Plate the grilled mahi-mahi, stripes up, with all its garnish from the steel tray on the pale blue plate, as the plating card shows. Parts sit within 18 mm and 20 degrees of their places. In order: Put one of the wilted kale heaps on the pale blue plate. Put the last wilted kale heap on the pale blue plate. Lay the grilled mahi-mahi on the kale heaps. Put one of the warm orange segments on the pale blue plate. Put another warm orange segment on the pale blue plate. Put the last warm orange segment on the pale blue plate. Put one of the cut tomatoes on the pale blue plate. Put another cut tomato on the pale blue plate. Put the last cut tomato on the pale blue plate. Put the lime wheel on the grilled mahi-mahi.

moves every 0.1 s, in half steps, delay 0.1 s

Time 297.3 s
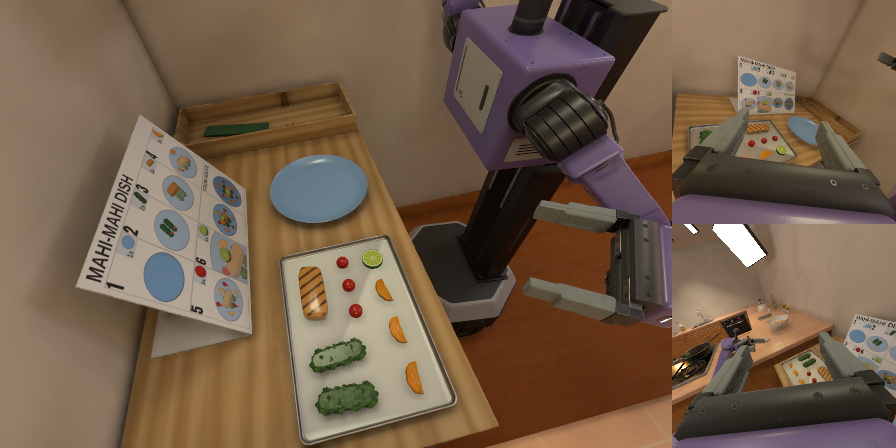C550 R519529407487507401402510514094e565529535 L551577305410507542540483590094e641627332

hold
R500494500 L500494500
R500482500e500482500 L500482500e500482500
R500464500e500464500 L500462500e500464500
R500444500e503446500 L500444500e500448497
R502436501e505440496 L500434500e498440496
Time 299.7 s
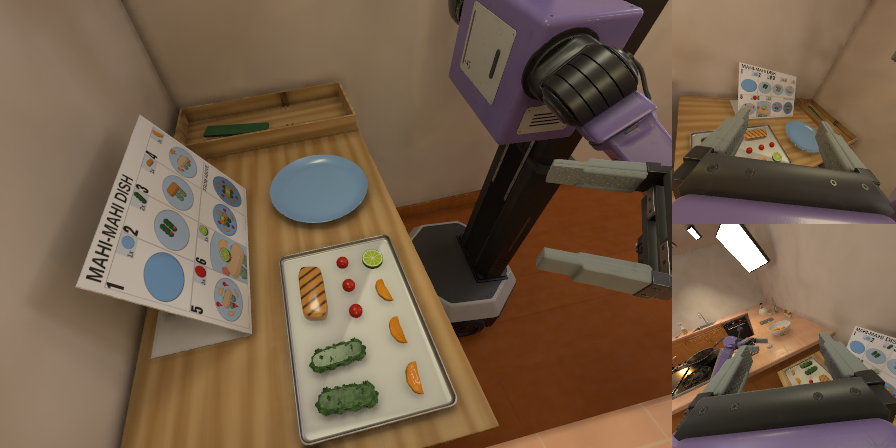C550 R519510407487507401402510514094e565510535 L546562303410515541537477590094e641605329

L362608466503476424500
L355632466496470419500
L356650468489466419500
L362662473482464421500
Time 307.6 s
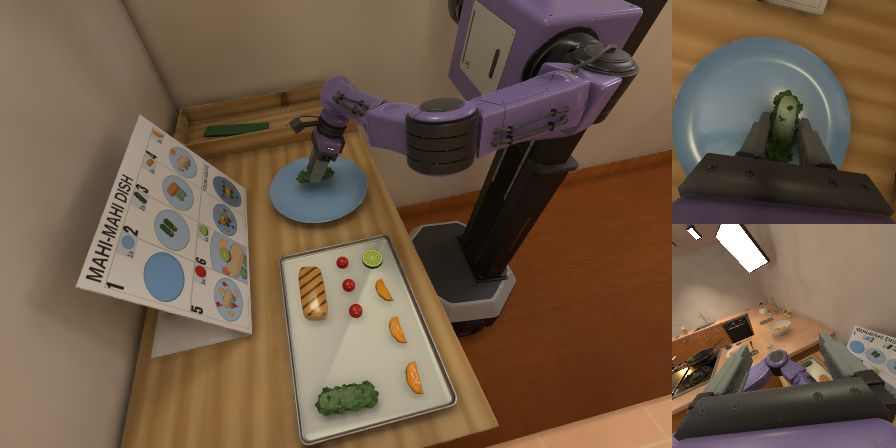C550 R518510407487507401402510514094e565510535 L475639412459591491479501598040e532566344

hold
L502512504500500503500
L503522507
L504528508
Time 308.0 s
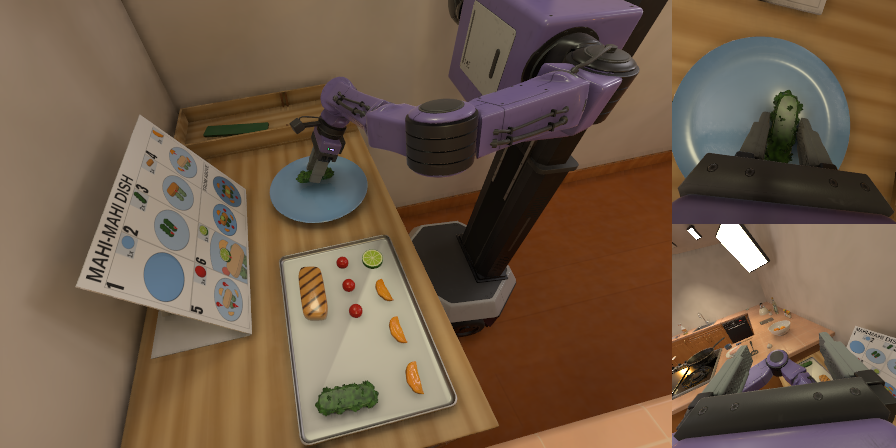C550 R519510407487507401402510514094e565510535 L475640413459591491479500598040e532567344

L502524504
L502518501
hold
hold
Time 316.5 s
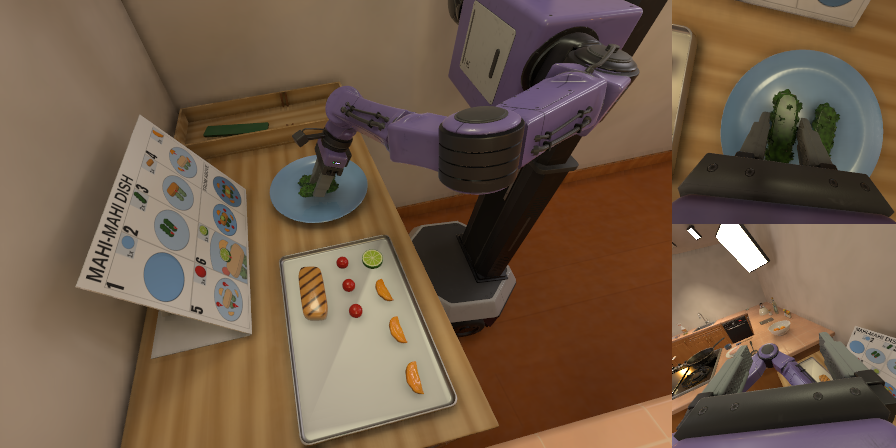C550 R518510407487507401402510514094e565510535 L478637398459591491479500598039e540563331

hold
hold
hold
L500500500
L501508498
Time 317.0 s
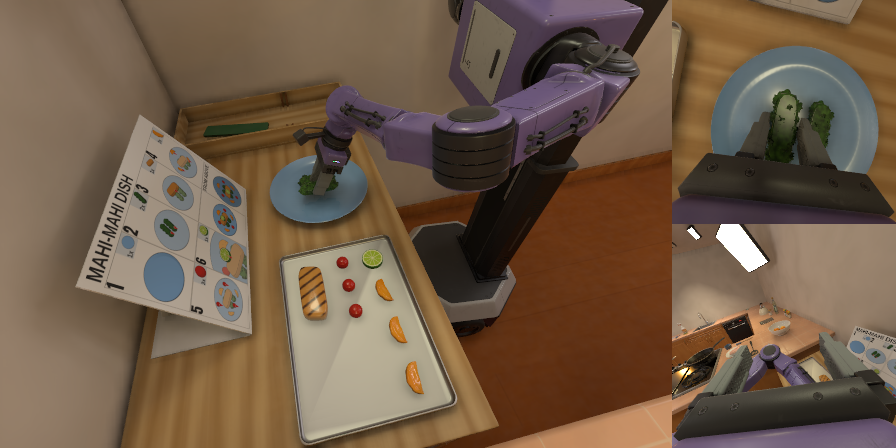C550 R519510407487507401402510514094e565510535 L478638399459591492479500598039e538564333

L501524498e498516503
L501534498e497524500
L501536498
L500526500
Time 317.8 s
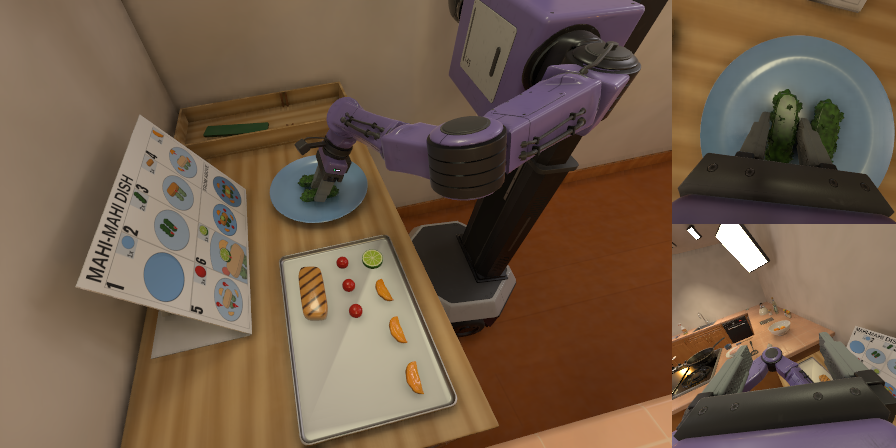C550 R519510407487507401402510514094e565510536 L478644399459591492479500598039e538567333

L503500500498500499507
hold
hold
L500500500
L498494499500502500500
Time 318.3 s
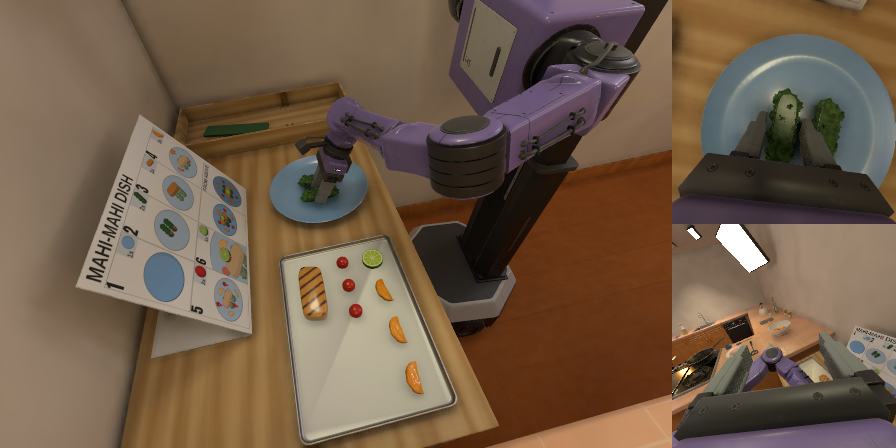C550 R519510407487507401402510514094e565510536 L478644399459591491479500598046e538567333

L500468490500506500500
L499440474500516500500
L496426440500536500500
L497430407500558500500
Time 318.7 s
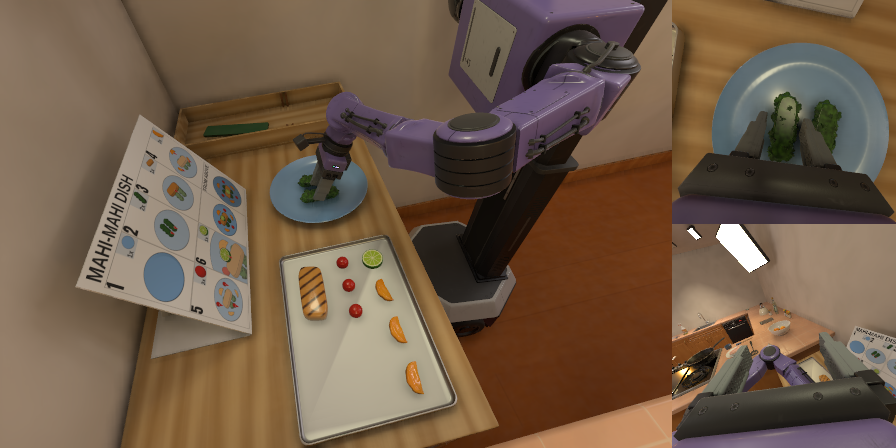C550 R518510407487507401402510514094e565510536 L478639397459591493484501599046e539565332

L496448382500574500500
L496466372502584501500
L497482373503588500500
L498490376502590501500
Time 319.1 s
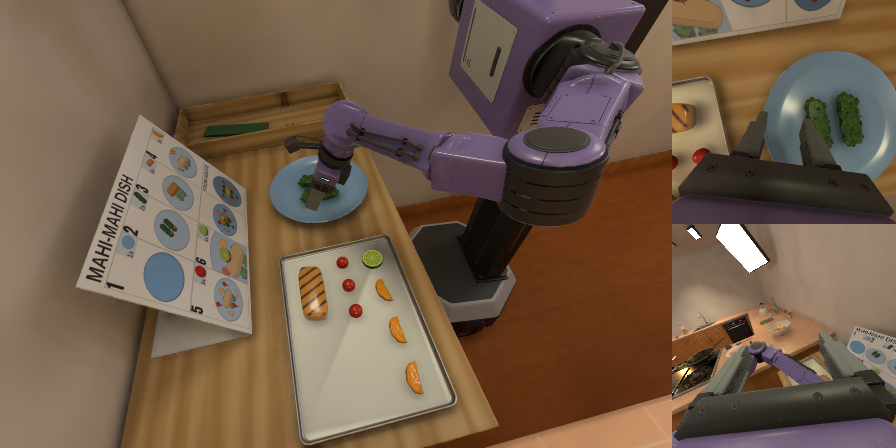C550 R519510407487507401402510514094e565510536 L477631379459591509523501597046e554562317

L498496378502590501500
L499496377502590501500
L499498374502590501500
L501500371502590501500
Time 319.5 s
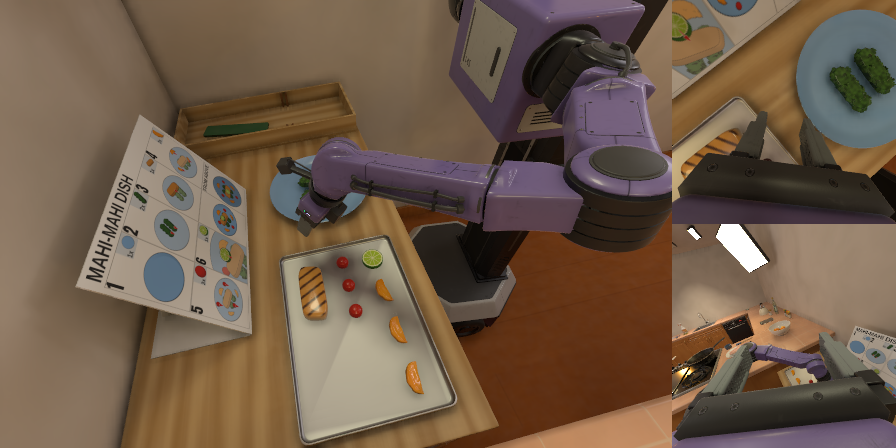C550 R519510407487507401402510514094e565510536 L477630360469591527566500575046e567563309

L501502364500590500500
L501504361500588500500
L503510372502576501500
L502516394502560501500
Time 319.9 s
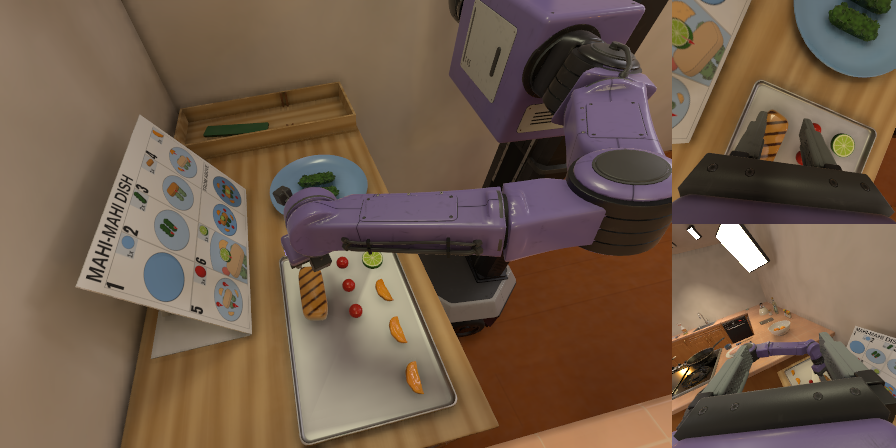C550 R519510407487507401402510514094e565510536 L477631338485591538593500537046e568564308

L502516428500540503500
hold
hold
L501500496
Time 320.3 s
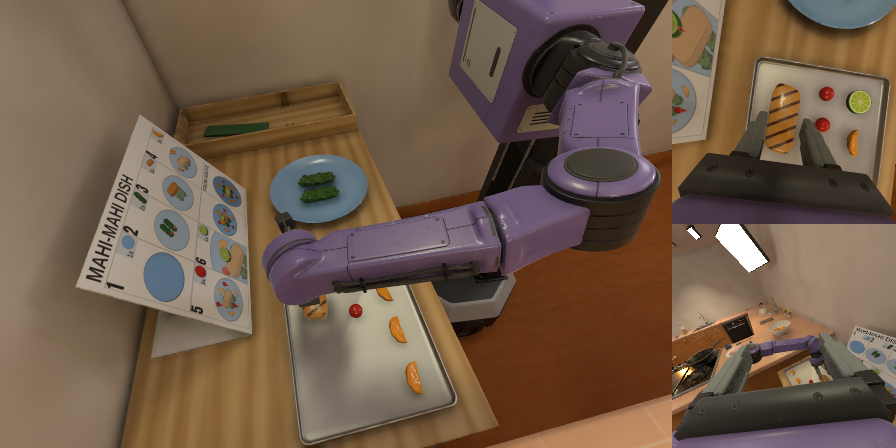C550 R518510407487507401402510514094e565510536 L478633327493591541599501516046e564565310

hold
hold
L500500500500500500521
hold
hold
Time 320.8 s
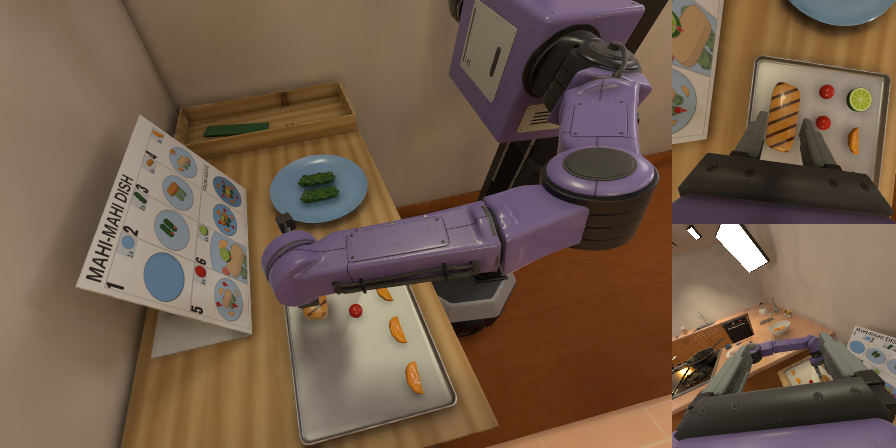C550 R519510407487507401402510514094e565510536 L478633326493591541599501515048e564565310

hold
L499504502
L497530510500500497500
L496556519
L496568519
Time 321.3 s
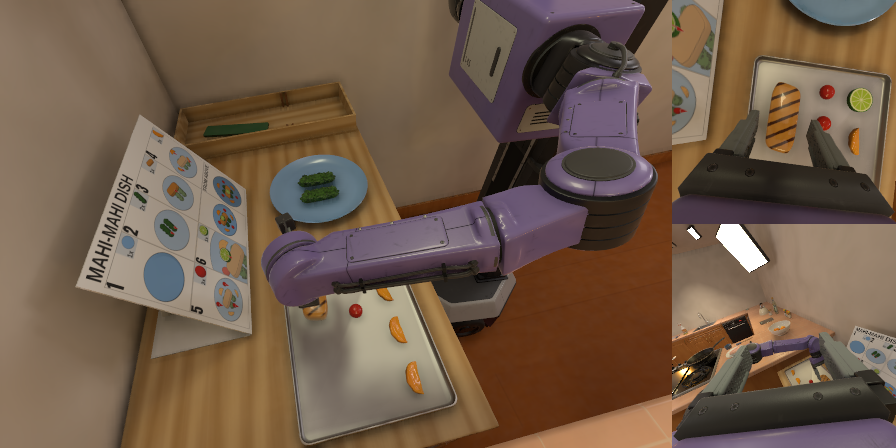C550 R519510407487507401402510514094e565510536 L478634327493591541599501515067e563565311

L498562513
L499542504
L502524501
hold
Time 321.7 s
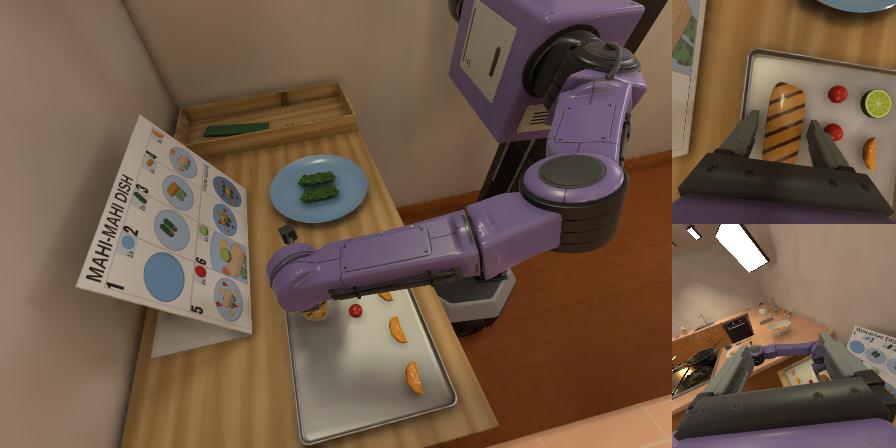C550 R518510407487507401402510514094e565510536 L477644329494591541599500515067e560568312

hold
hold
hold
L500500500498500499480
hold
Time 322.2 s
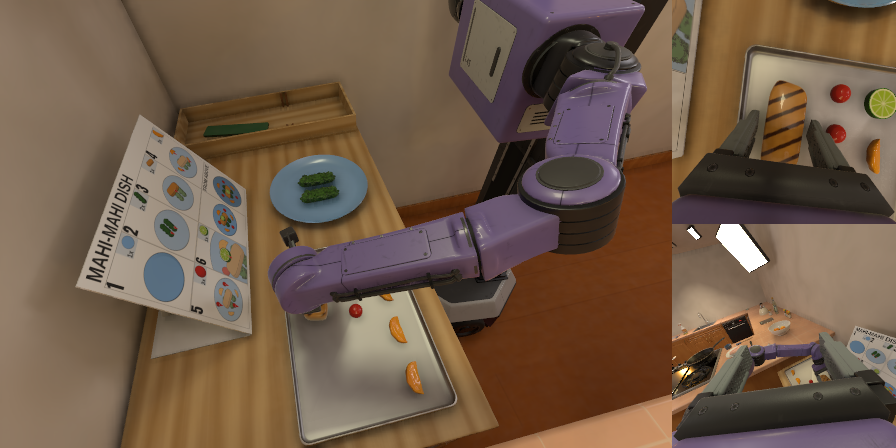C550 R519510407487507401402510514094e565510536 L477645329494591541599500515067e560569312

hold
L500498500500500500500
L498482506
L500454514
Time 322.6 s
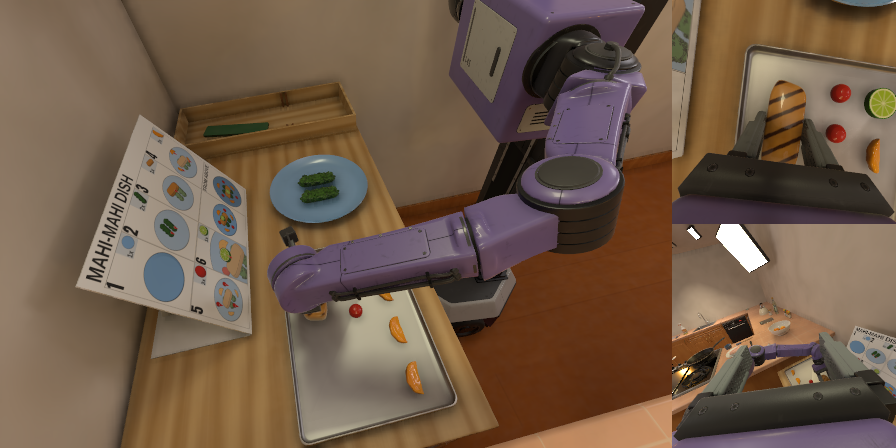C550 R519510407487507401402510514094e565510536 L477645329494591540599499515049e560569312

L500432542
L502428577e516480492
L503440610500498500500
L502458632
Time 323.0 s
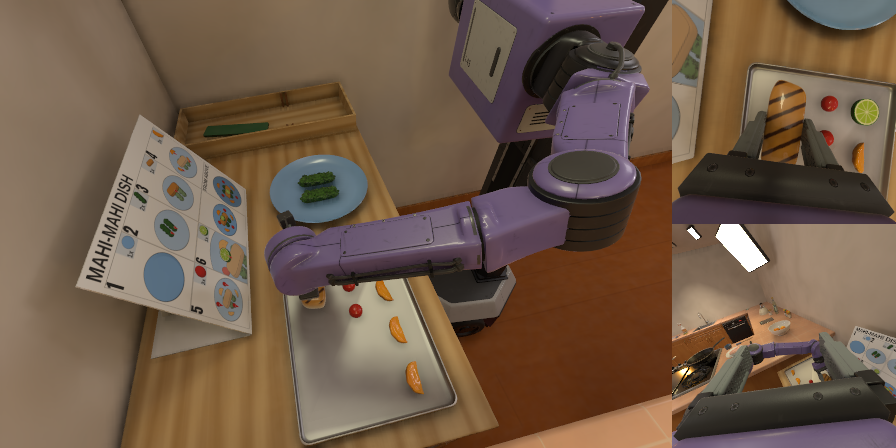C550 R519510406487507401402510514094e565510536 L477637334494591540599500516049e562566311

L502474642500496500500
L503486647
L503492647
L503496647502498501500
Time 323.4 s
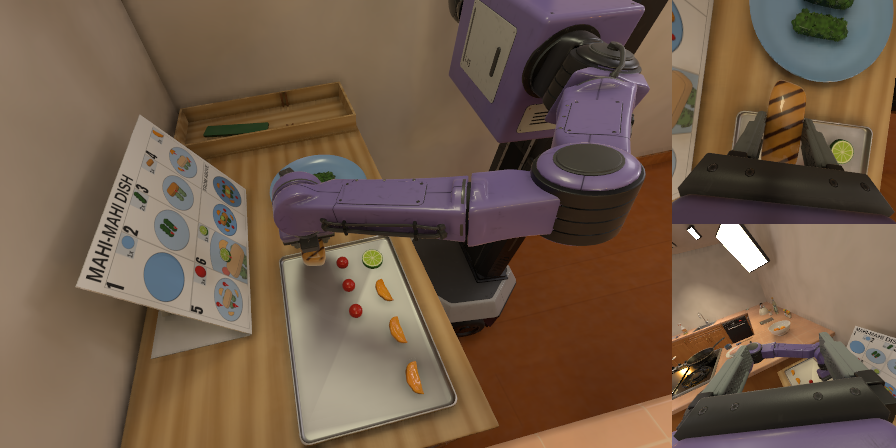C550 R518510407487507401402510514094e565510536 L477632355493591540598500517049e560564312

L503498647502496501500
L503500647
L503500647500496500500
L503504647
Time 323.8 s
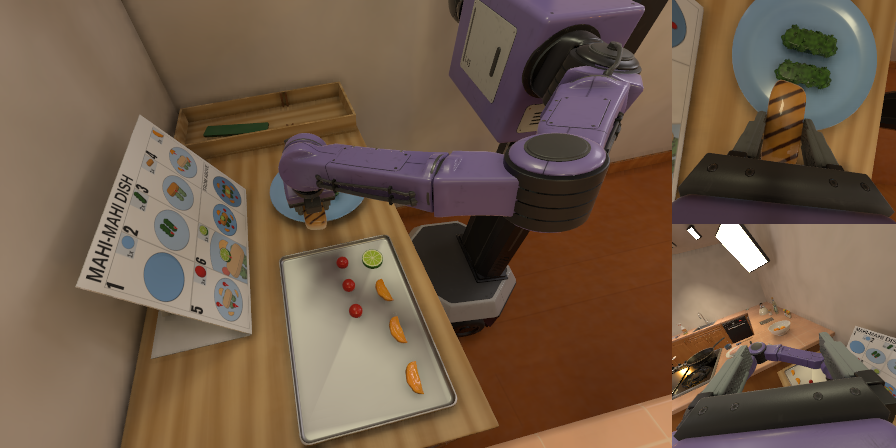C550 R519510407487507401402510514094e565510535 L478631379492591540598500519049e554563317

L503508640
L503516623502498501500
L501516592
L501512554
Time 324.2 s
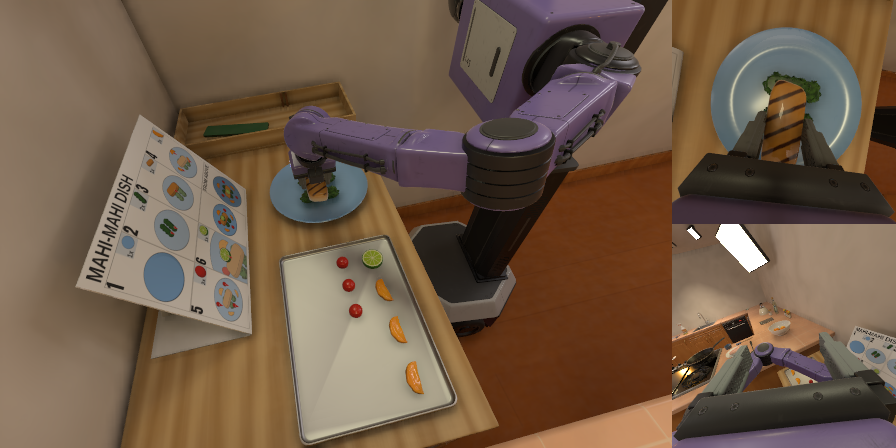C550 R518510407487507401402510514094e565510535 L478633401492592540598500520049e544563325

hold
hold
L502498501
hold
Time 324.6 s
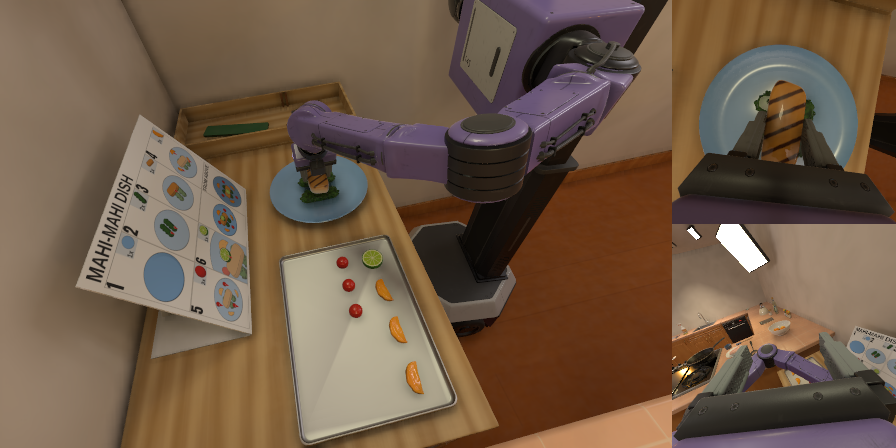C550 R519510407487507401402510514094e565510536 L478634408492591540598500521049e541564329

hold
L500516500
L500530500
L501532498
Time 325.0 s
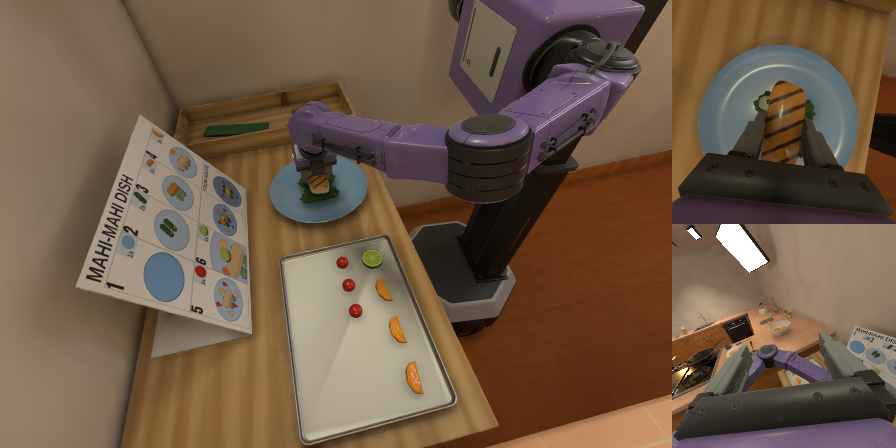C550 R519510407487507401402510514094e565510536 L478635408492591540598500521049e541564329

hold
hold
L502502501
hold
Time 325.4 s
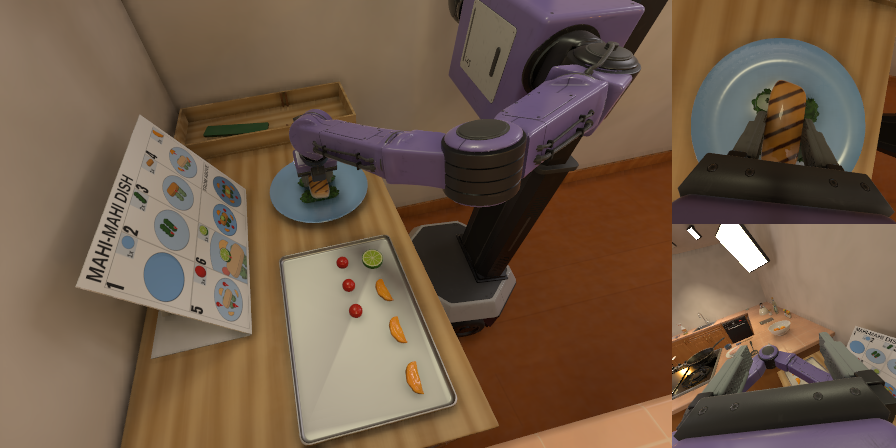C550 R518510407487507401402510514094e565510536 L478639408492591540598500521049e541566329

hold
L500500500500500500515
hold
hold
hold
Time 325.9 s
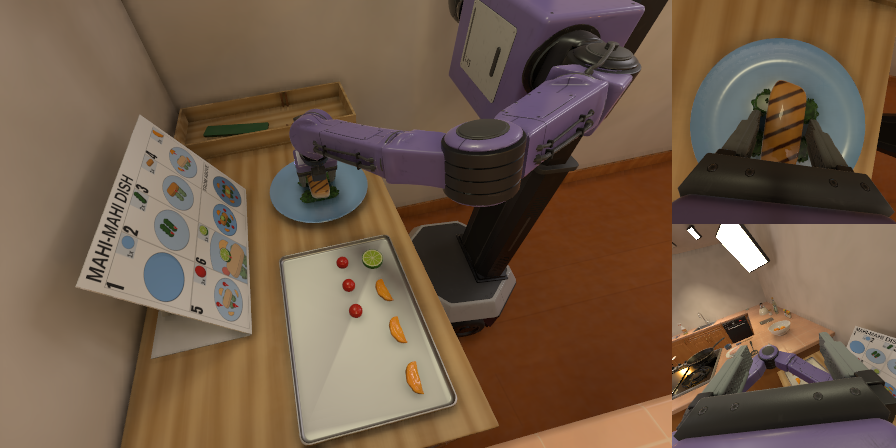C550 R519510407487507401402510514094e565510536 L478639408492591540598500521064e541566329

L501496498
L506474487500496500500
L514450470500488500500
L530444438500468500500
L543452405500448500500
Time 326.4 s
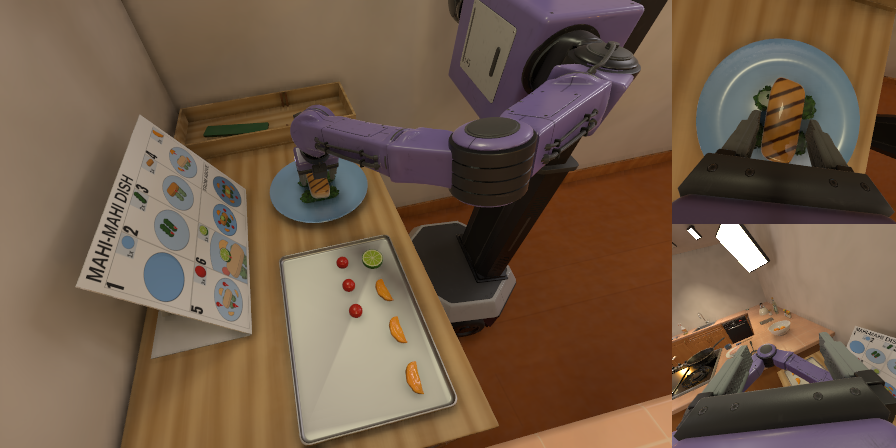C550 R518510407487507401402510514094e565510536 L479634405490591540597500524064e542565327

L554468383500432500500
L558480374500422500500e620500414
L558490374498418499500
L555496377498416499500
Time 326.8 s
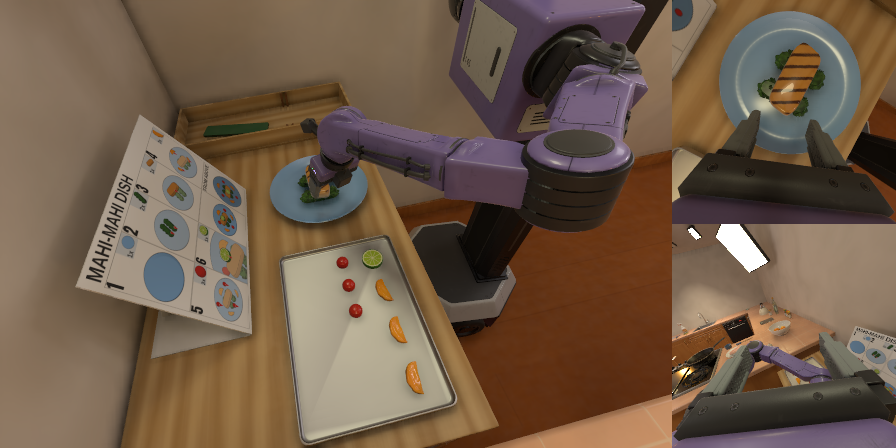C550 R519510407487507401402510514094e565510536 L487629387476591534582500557064e558561314

L554498379500416497500
L555500382500416497500
L556500380498416499500
L556502380498416499500
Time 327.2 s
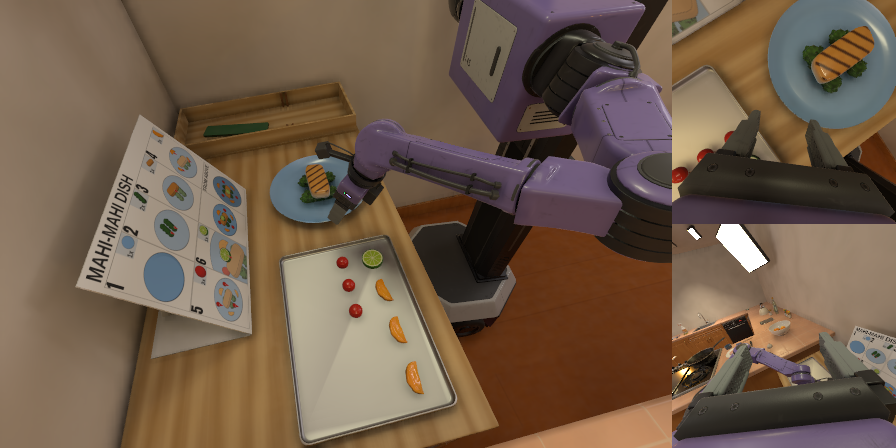C550 R519510407487507401402510514094e564510536 L496629368465591520549500587064e577563305

L557502376498414499500
L559504372498414499500
L562508368498416499500
L565514367498418499500
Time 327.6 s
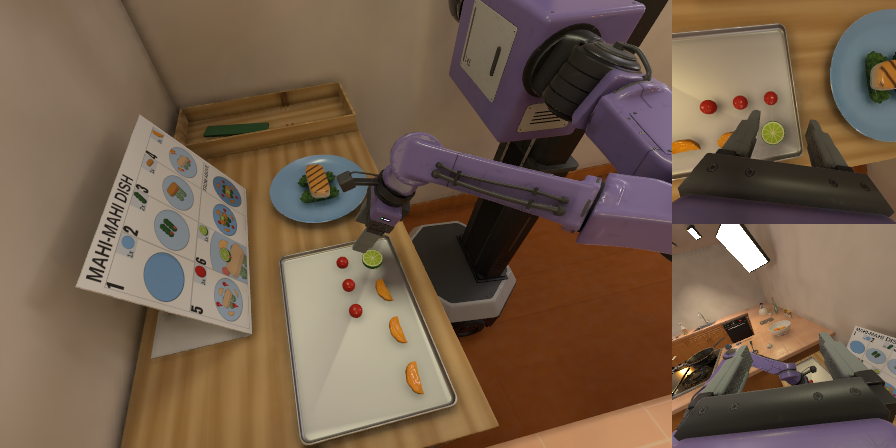C550 R519510407487507401402510514094e564510536 L504629349459591503506500600064e594568302

L560524381500430497500
L551532404498446499500
L532528437498466499500
L517518466
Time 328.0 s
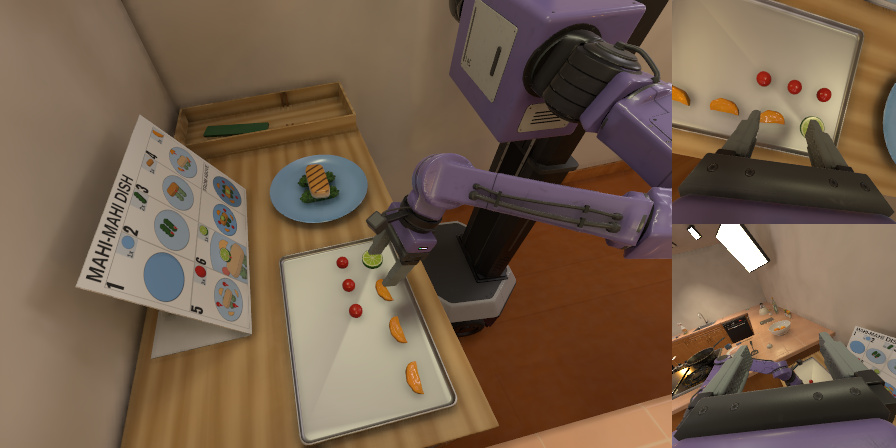C550 R519510407487507401402510514094e564509536 L513632331461591488470499595064e609572303

hold
L503502495
hold
hold
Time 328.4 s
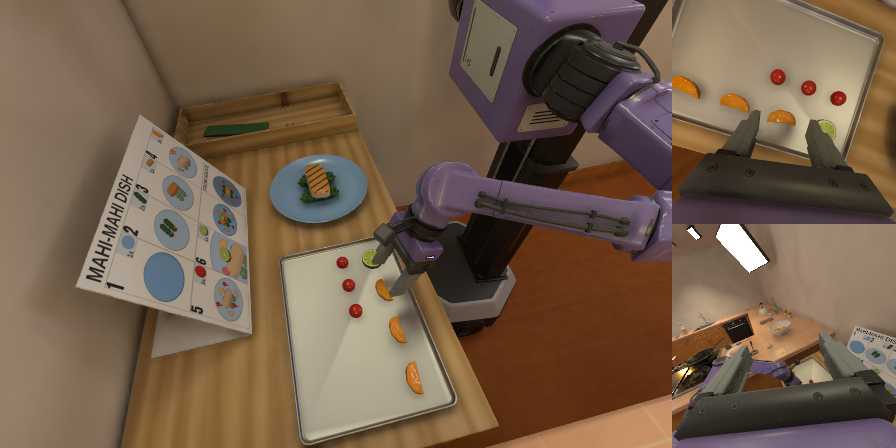C550 R519510407487507401402510514094e564509536 L515634328462592486465500594064e612573303

L489528495500498500500
L480556491501496498500
L480572491
L487566494
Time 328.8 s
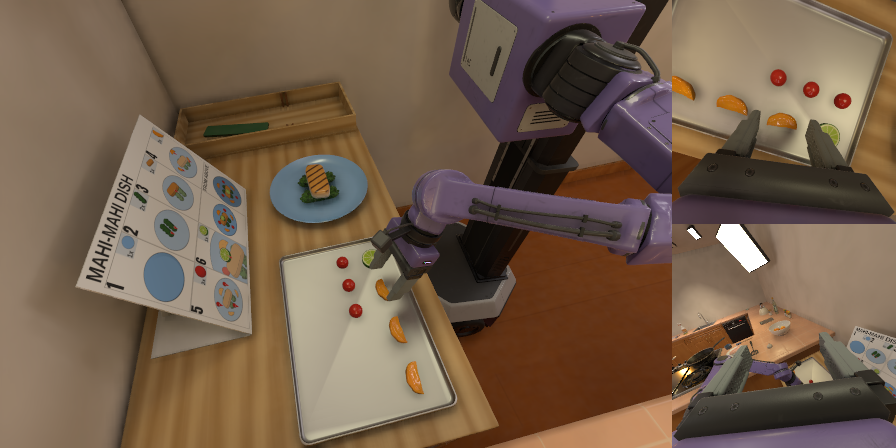C550 R519510407487507401402510514094e565509536 L513638327463592486464500593064e610573303

L497544498
hold
hold
L500502500
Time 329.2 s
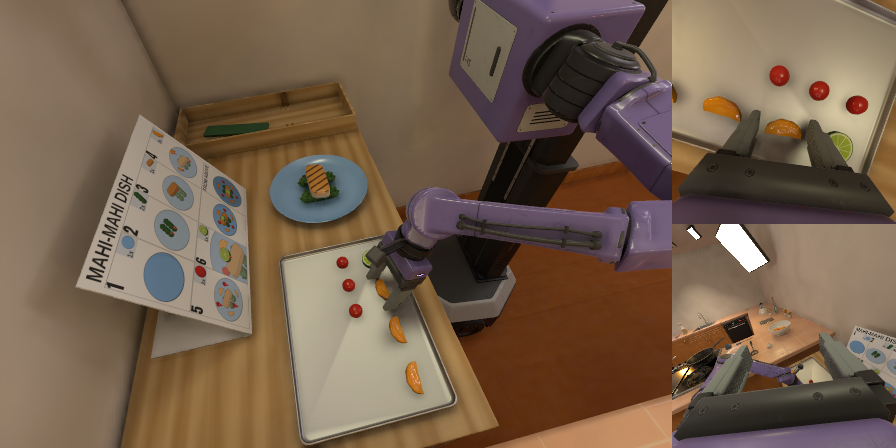C550 R519510407487507401402510514094e565509536 L512645327463592486464500593064e606572302

hold
hold
L500500500500500500482
hold
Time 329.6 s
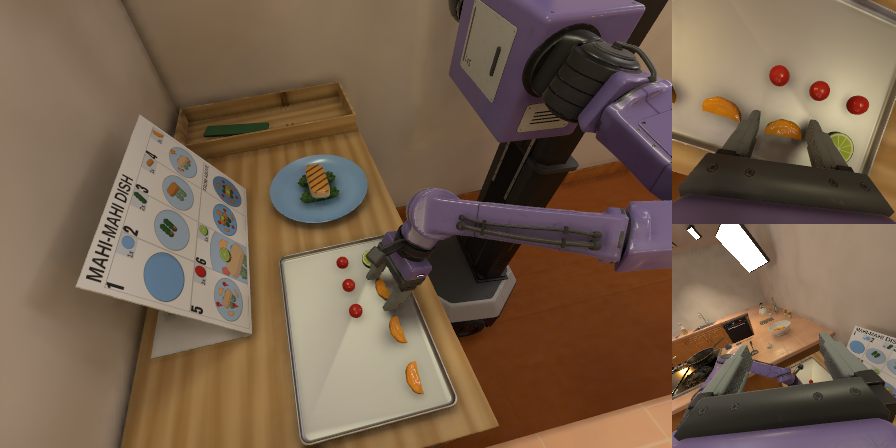C550 R518510407487507401402510514094e564509536 L512646327463592486464500593064e606572302

hold
hold
L498484503
L497452508500504500500
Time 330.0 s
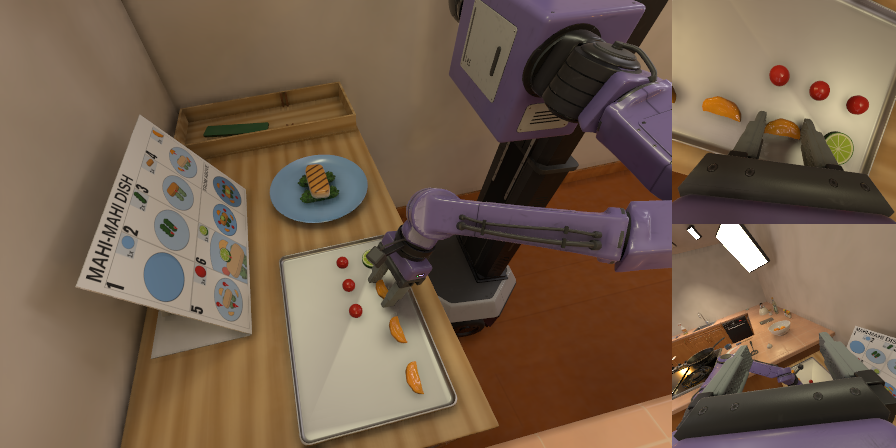C550 R519510407487507401402510514094e564509536 L512646327463592486464500593049e606572302

L486426527500510500500
L472412554500522500500
L457420585500530500500
L443438607500538500500
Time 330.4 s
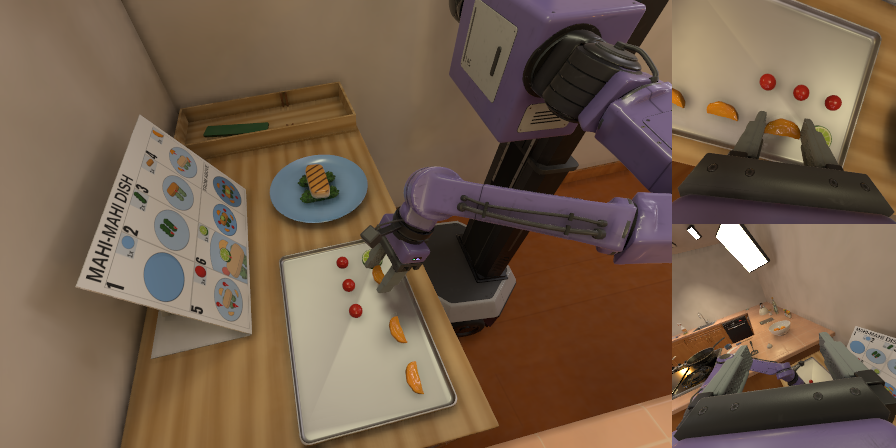C550 R519510407487507401402510514094e564509536 L509635332462592488470500595049e606572302

L436458621500542500500
L433474629500546500500e378464509
L433486632500548500500e373468520
L433492632500550500500
